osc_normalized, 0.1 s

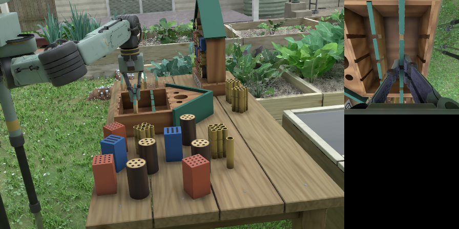R 588 37 100, 0 0 -100, -100 0 0, 8. Base. Camera 638 -1190 505, 6 93 -37, 99 -9 -7

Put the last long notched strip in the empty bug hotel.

[0.000, 0.000, -0.047, 0.000, 0.000, 0.000, 0.99, 0.000, 0.000, 0.000]
